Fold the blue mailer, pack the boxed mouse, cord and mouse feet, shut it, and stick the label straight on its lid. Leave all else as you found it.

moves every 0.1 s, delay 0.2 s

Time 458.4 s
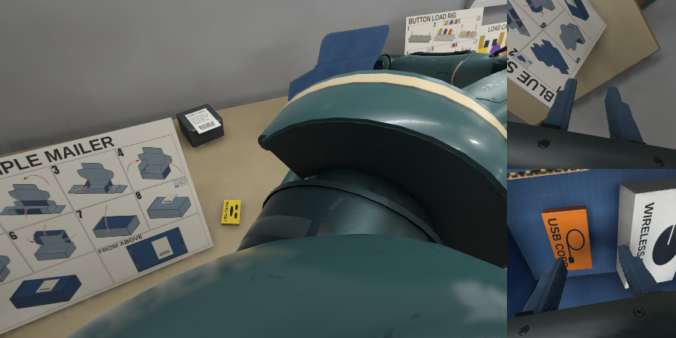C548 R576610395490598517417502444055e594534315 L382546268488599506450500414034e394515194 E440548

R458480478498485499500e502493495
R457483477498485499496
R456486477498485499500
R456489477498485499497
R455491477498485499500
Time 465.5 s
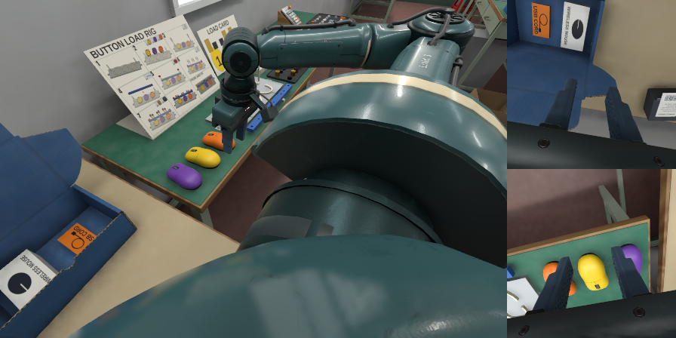C548 R489592351488599507450500414045e571535342 L382547268488599506450500414034e394516193 E440548

E517500
E542500
E574500
E605500
E629500
E645500
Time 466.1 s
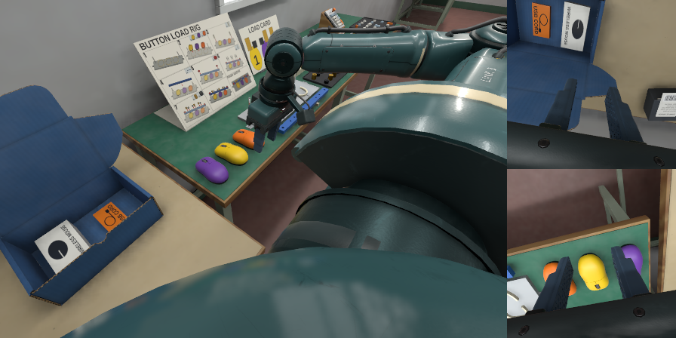C548 R531592347491599510423500436045e605535312 L403547305491599510424500435034e389516231 E460548

E651500
E646500
E631500
E607500
E576500
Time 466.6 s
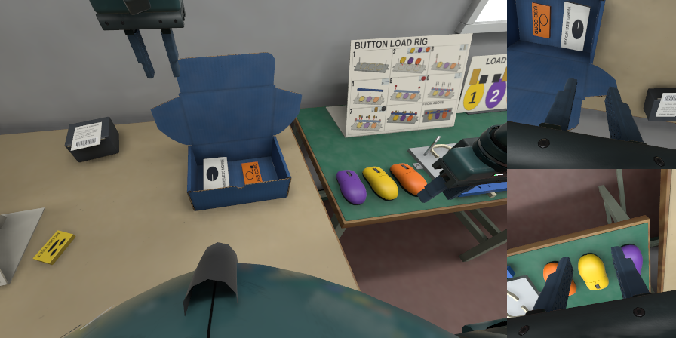C548 R603592297500599514400500502045e635535222 L478547350500599513400500502034e419516304 E501548

hold
hold
hold
hold
hold
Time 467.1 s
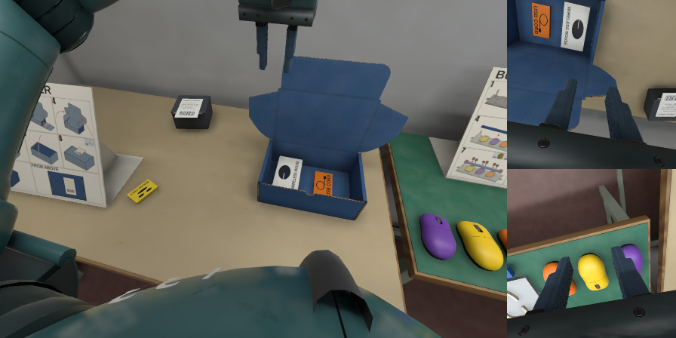C548 R617592268504599513404500528045e629535187 L511547352503599513404500528034e442516323 E516548

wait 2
R495496514500492500500 L482514496502493501508
R490491528501485500500 L464528493503486501516
R488489534501482501500 L456533493503483501500
R489490533501482501500 L457532492504483501512
R490491532501483500500 L459532491504483501500
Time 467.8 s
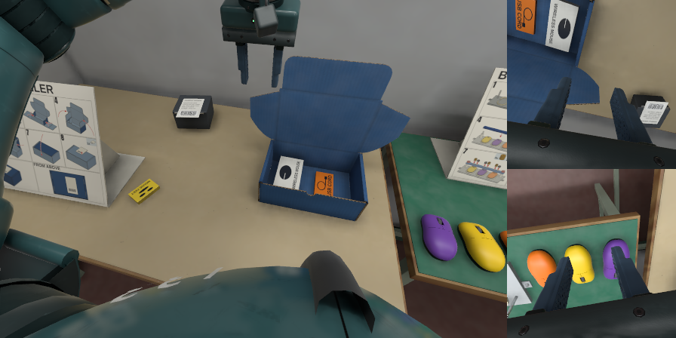C548 R614589278500599514400499510045e632537197 L499556349500598517401498511050e429521322 E516548

R489491532501482500500 L459532491504482502508e463512488
R489490532501482500500 L458532492503482502500
R489490532501482500500 L458532492503483501509
R489491532501483501500 L458532492504483501500
R489491532501483501500 L458532492504483502508
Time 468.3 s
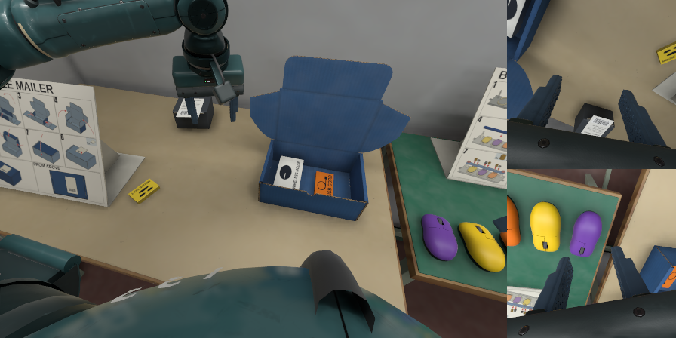C548 R607583298493599515404498472045e634541217 L473576344490597524404496474075e408529315 E516548

R490490532501482500500e496499534 L459532491503483502500
R490490532501482500500e494498534 L459532491504483502508
R489491532501483500500e492497535 L458532492504483502500
R489491533501483500500e490499534 L457532492504482501509
R489490533501482500500e488499534 L458532492504482501500
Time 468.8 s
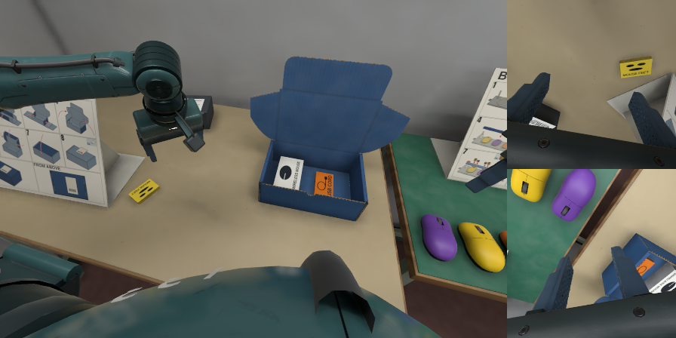C548 R601578316488598512419497442045e632541237 L450594339478594526418497444095e392537303 E516548

R489490532501482501500e486497534 L459531491504483502506
R489491532501483500500 L462529492503486502500
R489490533501483500500 L467525493503488501500
R489490532501483500500 L481514496502493500500
R490490532502482501500
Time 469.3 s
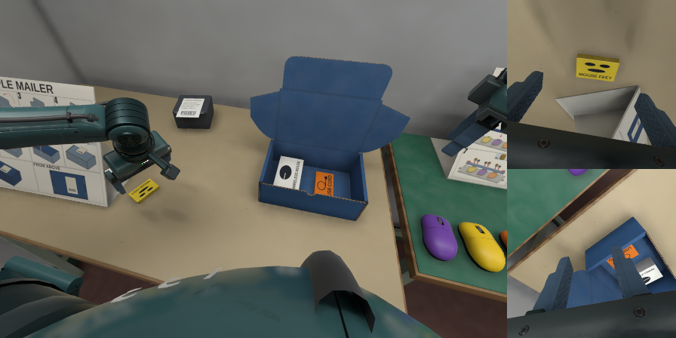C548 R596573332483598509441497420045e623539257 L430609336470592525435499424106e381541290 E516548

R490491532501482500500
R490490532501483500500
R491491528501486500500
R493493522502489500500 L500500500
R496496513501494500500
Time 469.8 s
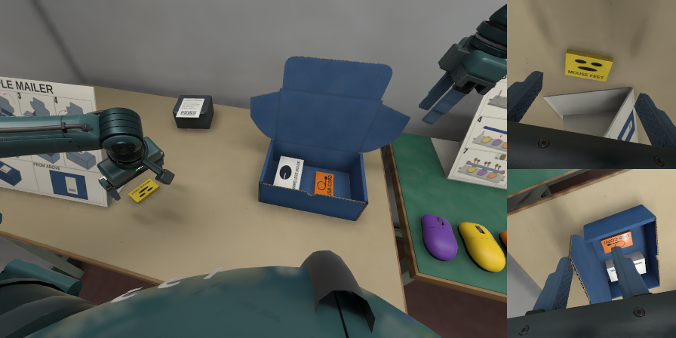C548 R590568349479598504470497405045e608534275 L429610335469592525437500423106e381541289 E516548

hold
hold
hold
R500500506501499500500 L493514508500498500500
R500500511 L487527515500496500500
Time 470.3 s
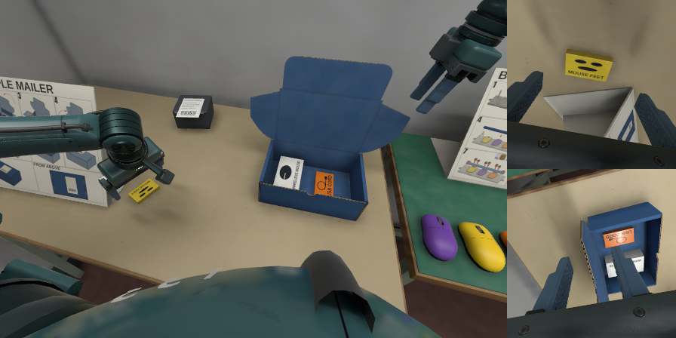C548 R589567353479598503475498403045e604533278 L429610336469592525437500422106e381541289 E516548

R499500509 L488529513
L493526508500499500500
L497522503500499500500
L500519501
L500511500
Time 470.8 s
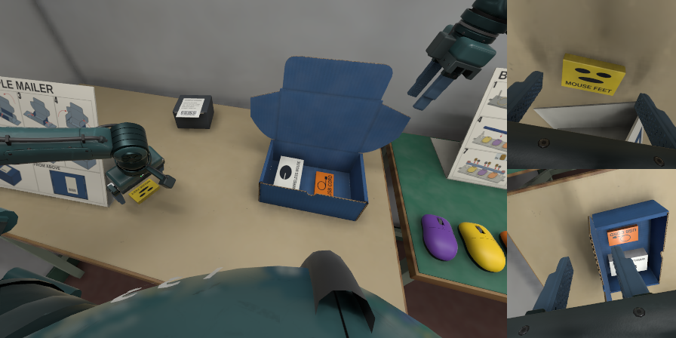C548 R588567355479598504476498403045e600532280 L424624341468592523440499420106e383545292 E516548

hold
hold
L500500500500500500460
L500500501500500500460
L500500500500500500460
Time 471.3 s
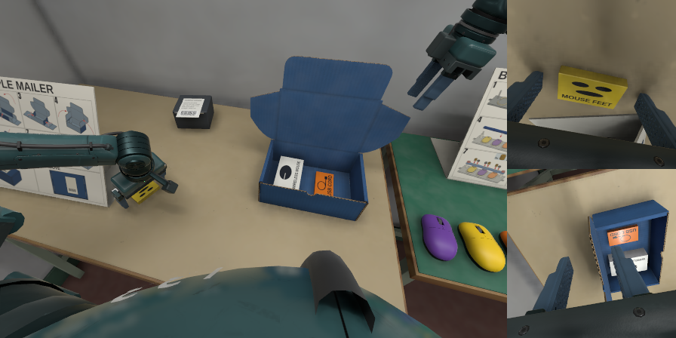C548 R588567355479598504476498403045e600532280 L424627341468592523440499420101e383546292 E516548

L500500500500500500467
hold
hold
hold
hold
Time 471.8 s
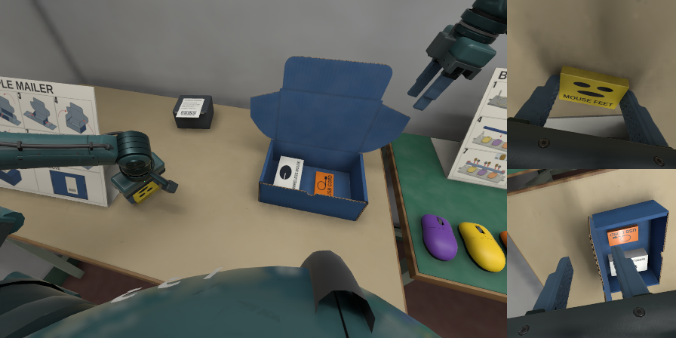C548 R588567355479598504476498403045e600532280 L424627341468592523440499420068e383546292 E516548

L501498500e502496503
L509491500500501500500
L519483500500502500490
L532480500500506500500
L543480501500511500500
